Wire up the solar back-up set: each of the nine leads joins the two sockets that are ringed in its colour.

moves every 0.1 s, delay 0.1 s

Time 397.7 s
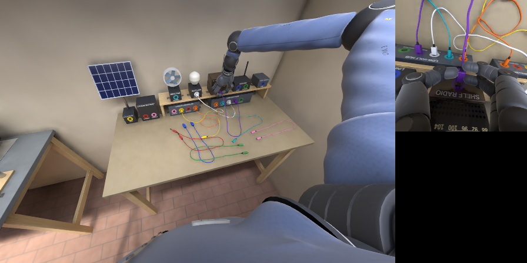C549 R546636458494597524406502466008t500483659i515512659m485516661e629521368 E485549

R498498505
R497498505t500521486i500485491m500480489
R497498507t500523484i500484490m500478488
R496498508t500525482i500482489m500476487
R496498509t500526481i500481488m500475486
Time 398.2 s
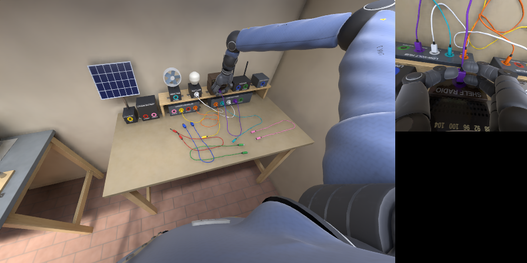C549 R546636461494597524406502466008t500483659i515512659m485516661e627521369 E485549

R496498509
R497498506501500500500
hold
hold
R497498505t500524483i500483490m500478487
R498498503t500512491i500494496m500489493
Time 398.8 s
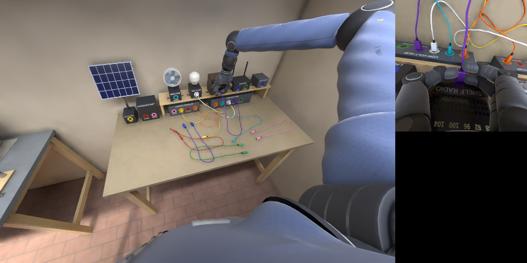C549 R545636463494597524406502466008t500484659i515512659m485516661e626522371 E485549

R498498502t500498498i500506500m500501498
R498498500t500493500i500511501m500506499
R498497499t500492501i500511502m500507500
R499498497t500493501m500506501
R500497496t500497500i500503501m500502500
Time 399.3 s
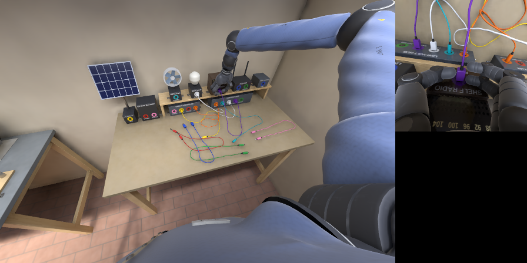C549 R545636462494597524406502466022t500477659i515522659m485522660e627521369 E485549

R500496496t500500499
R501488493t500501500i500499500m500499500e501494498
R502480488
R505478476499499500500
R509485462498498499500
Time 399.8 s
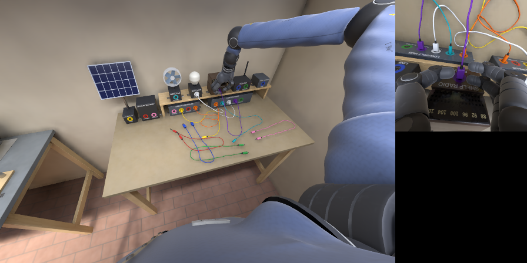C549 R546630458494597524406502466024t500476659i515523660m485522660e629518367 E485549

R510493452497495499500e525499483
R509502444495492499500e526501482
R503511441494490499500e521505486
R497518442493489499500e515509491
R493523443492488499500e509511496
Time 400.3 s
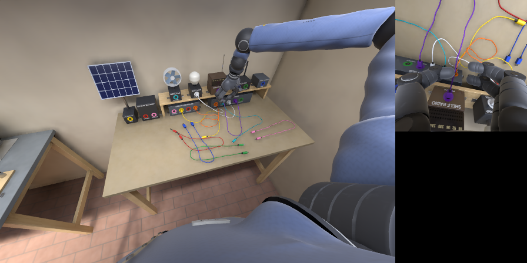C549 R550631430492598517411501454024t500476659i515522660m485522660e642517358 E485549

R491526444492488498500e504511500
R490528444492488497500e501511503
R490528445492488497500e496511506
R491529449493489498500e496511506
R491532453494491498500
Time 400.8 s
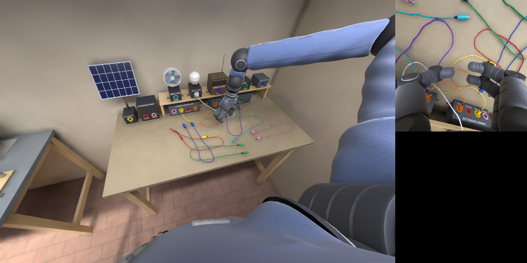C549 R546646401494600503424498435024t500476659i515522660m485522660e644522358 E485549

R493533465496493498500
R495532476497495499500
R498528487498497500500
R499522495499499500500e498511504
R499511498
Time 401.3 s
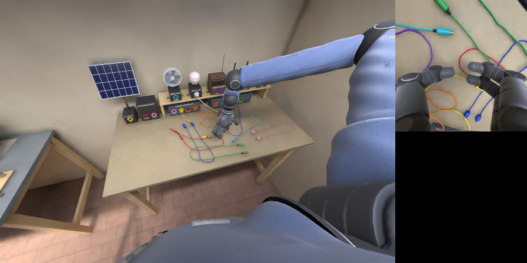C549 R544663387497600497430495428024t500476659i515522660m485522660e640530363 E485549

R499502499
hold
hold
R500505500t500505500i500495500m500495500
R501511501500501500500
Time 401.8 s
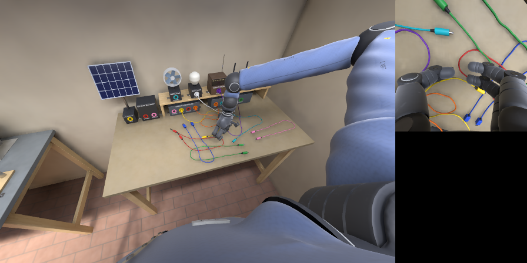C549 R543666387497600496430495428024t500476659i515522660m485522660e639531364 E485549

R501515500i500495500m500495500
R500516499t500499500i500499500m500499500e504518500
R499514499t500504497i500496498m500496498e504519500
R500511499t500502500i500499500m500499500e505517499
R500507499t500504498i500496499m500496499
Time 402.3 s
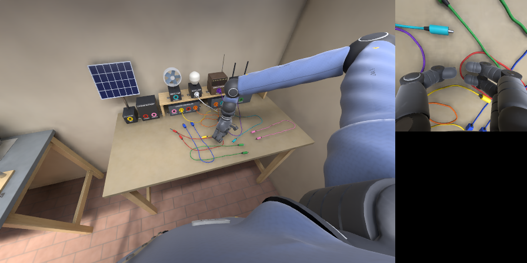C549 R544674387497600496430495429013t500481657i515517659m485516659e639538364 E485549

R499505498t500500501i500501501m500501501
Ri500501501
R499500499t500498503
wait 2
R499500499t500503502i500496501m500496501
R499499499
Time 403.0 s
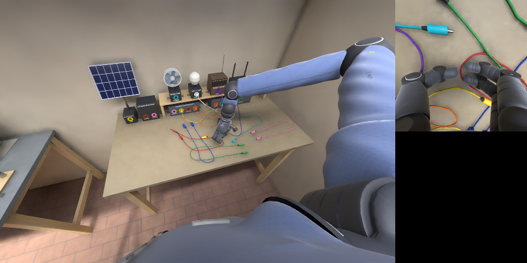C549 R544676387497600496430495429010t500484657i515516660m485516660e639541365 E485549

Rt500504501i500495500m500495500
Rt500503501i500495500m500494500
R499499498t500503501i500495500m500495500
Rt500503501i500495500m500495500
Rt500504500i500494499m500494499
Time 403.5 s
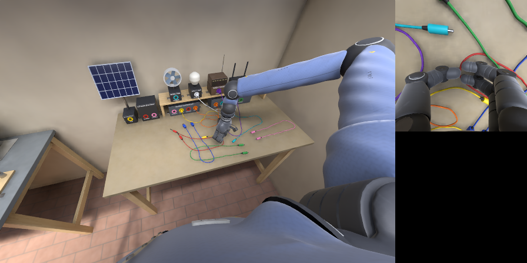C549 R544676387497600496430495429000t500488658i515510661m485509661e639541365 E485549

R499499499t500504500i500494499m500494499
Rt500504500i500494499
Rt500501499i500498499m500498499
R499499498t500504497i500496497m500496497
Rt500506496i500494496m500494496
R500498499t500507496
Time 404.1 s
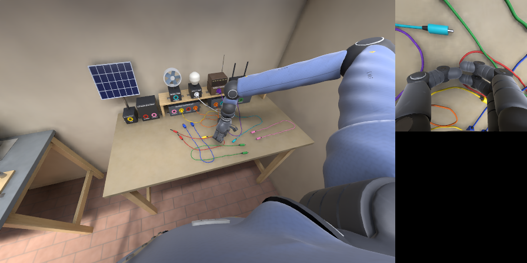C549 R544676387497600496430495429000t500490659i515506661m485506661e639541365 E485549

R500498499
R499499499
hold
R499499499
hold
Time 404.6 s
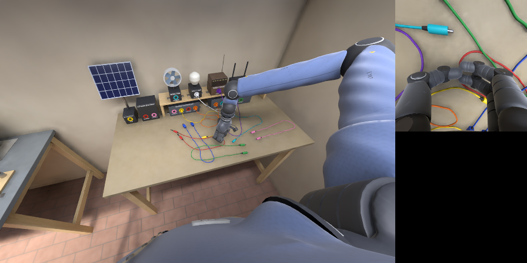C549 R544676387497600496430495429000t500491658i515506660m485505660e639541365 E485549

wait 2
R499491499
R499482499
R500472498
R500465498
R499457499e508480492
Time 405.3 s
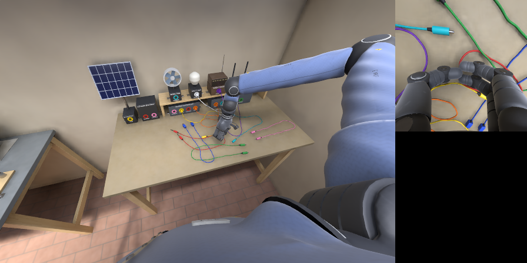C549 R544671387496600496430495429000t500491658i515506660m485505660e641538363 E485549

R499452499e508476491
R499450499499500500500e506479491
R499450499e506479491
R499451499e506479491
R499451498e503479492
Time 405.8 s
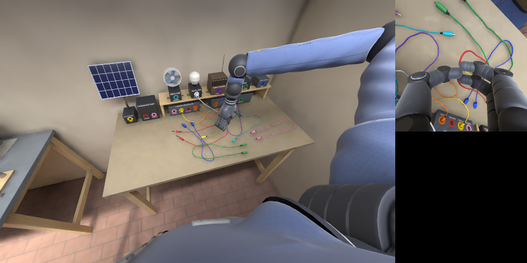C549 R544644387496600496430495429000t500491658i515506660m485505660e645525358 E485549

R497451498e502480493
R496450499e501479493
R495451499e499479494
R493451499e497479495
R491452499e495479497
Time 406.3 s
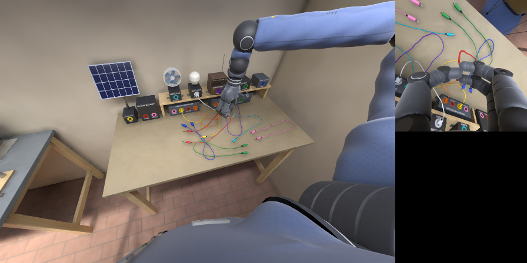C549 R543620387496600496430495429000t500491658i515506660m485505660e646513354 E485549

R489452499e494478497
R488453499e492477497
R487453499e491472495
R486451499e488466493
R487452499e487463490
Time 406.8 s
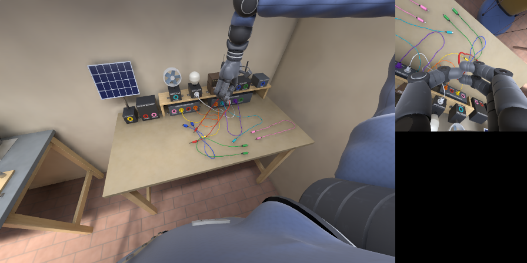C549 R538592388496600496430495429000t500491658i515506660m485505660e641499351 E485549

R487456499e487460487
R488459499500500500500e486457483
R491467499e488462482
R494476498e491471485
R496487499e495485492
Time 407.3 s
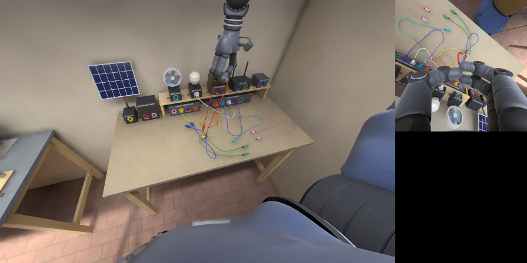C549 R532570388496600496430495429000t500491658i515505660m485505660e633476344 E485549

hold
hold
hold
hold
hold
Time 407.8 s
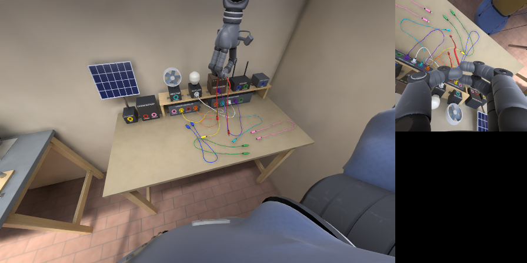C549 R531567388496600496430494429000t500491658i515505660m485505660e632472341 E485549

R498498497
R499498497
hold
R499499498
hold
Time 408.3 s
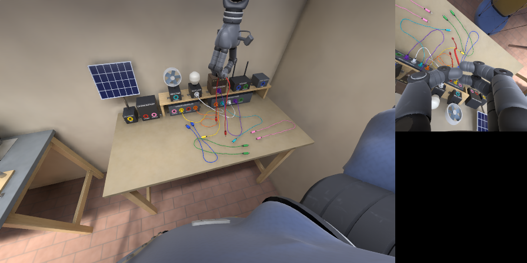C549 R531567388496600496430495429000t500491658i515505660m485505660e632472342 E485549

hold
hold
hold
hold
hold
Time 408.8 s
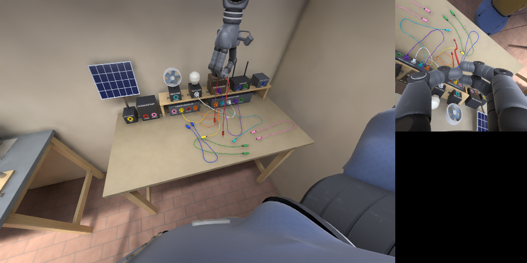C549 R531567388496600496430495429000t500491658i515505660m485505660e632472342 E485549

hold
hold
hold
hold
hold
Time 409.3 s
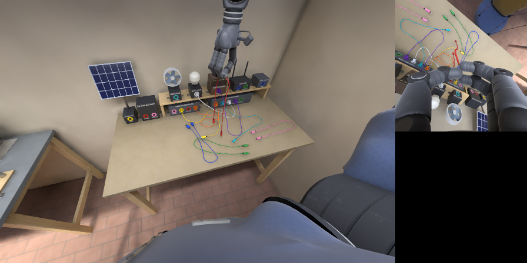C549 R531567388496600496430495429000t500491658i515505660m485505660e632472342 E485549

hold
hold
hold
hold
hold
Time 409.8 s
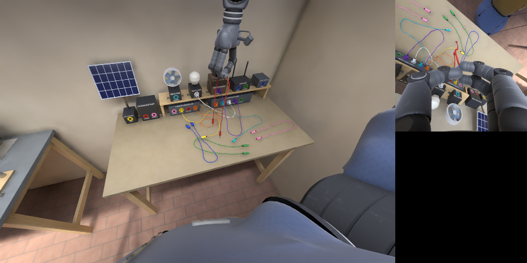C549 R531567388496600496430495429000t500491658i515505660m485505660e632472342 E485549

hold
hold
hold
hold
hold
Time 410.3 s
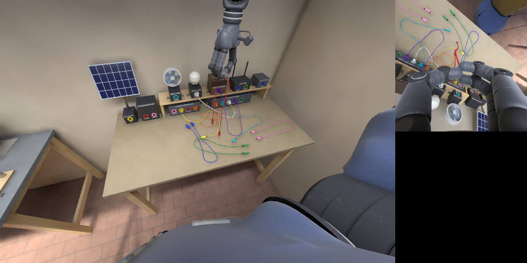C549 R531567388496600496430495429000t500491658i515505660m485505660e632472342 E485549

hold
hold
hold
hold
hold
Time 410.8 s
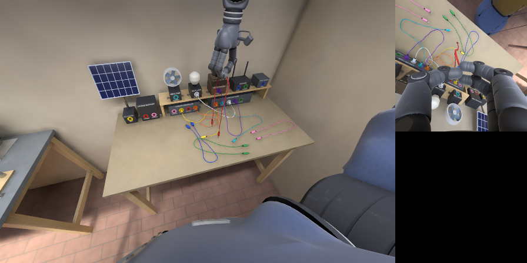C549 R531567388496600496430495429000t500491658i515505660m485505660e632472342 E485549

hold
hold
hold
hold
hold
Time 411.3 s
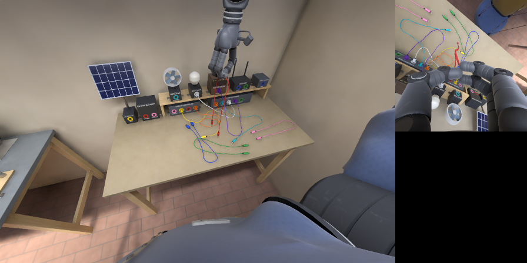C549 R531567388496600496430495429000t500491658i515505660m485505660e632472342 E485549

R491498499e493492499
R481498499500499500500e483483499
R470498499e476485505
R463498500501498500500e472491511
R456499501501497500500e467494516
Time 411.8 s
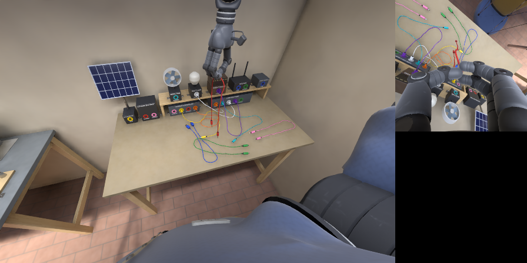C549 R524567388496600496430494429000t500491658i515505660m485505660e624466342 E485549

R452498502500497500500e462494517
R450498501500496501500e460495517
R449498500500495501500e460496516
R449499499500495501500e458497515
R449498500501496501500
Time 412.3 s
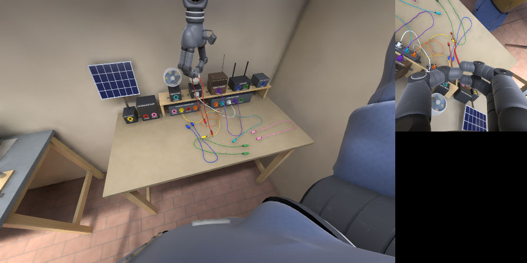C549 R499567389497600495436495424000t500491658i515505660m485505660e602461351 E485549

R450498501501496501500
R450499501501495501500
R450500500500495500500e454499509
R451502498500496500500e454500507
R453508492501496501500e460505509
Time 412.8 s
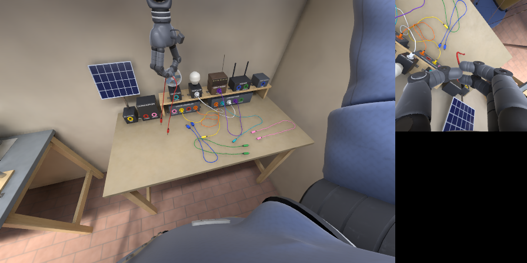C549 R472567391497600495443495418000t500491658i515505660m485505660e577459357 E485549

R458518486501497501500e466511511
R468527480500498501500e475515513
R477533475500498501500
R481537472e487527520
R483537472e487529521
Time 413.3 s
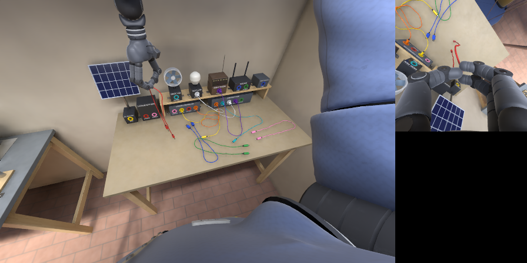C549 R453577384498600495447495416000t500491658i515505660m485505660e559464362 E485549

R483537472
R482537471
R482538471
R482537472e478523511
R483537472e476522509
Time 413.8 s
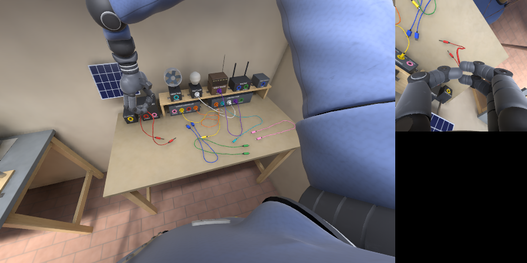C549 R443598369497600495447495415000t500491658i515505660m485505660e549478371 E485549

R483538472e474523509
R483538472
R483537471
R483537472
R483538471
